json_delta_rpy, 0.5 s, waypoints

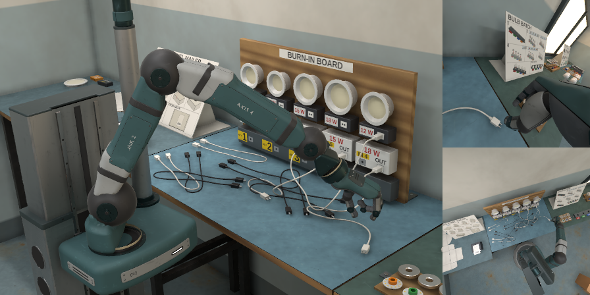R 479 418 114, -10 25 -96, 93 38 0, 14, tips 15 26 124, 15 68 125, 6 43 74. Base. Camera 1140 -664 802, -67 64 -38, 70 71 -5

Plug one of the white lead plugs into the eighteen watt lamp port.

{"arm": {"position": {"x": -0.3, "y": -1.0, "z": 1.3}, "rotation": {"roll": 0.1, "pitch": 0.0, "yaw": 0.1}, "grip": 0.14, "thumb": {"thumb_x": 0.1, "thumb_y": -0.4, "thumb_z": -0.1}, "index": {"index_x": -0.2, "index_y": -0.4, "index_z": 0.0}, "middle": {"middle_x": -0.1, "middle_y": 0.2, "middle_z": 0.3}}, "base": {"forward": 13.3, "left": 0.0, "turn_left": 0.0}}
